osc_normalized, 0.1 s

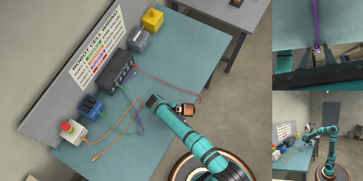R 355 -236 836, -66 -13 -74, 19 -98 0, 32. Camera 236 185 2381, 26 -28 -92, -87 -48 -10

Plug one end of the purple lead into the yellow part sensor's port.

[0.000, 0.000, 0.000, 0.000, 0.000, 0.000, 1.00]
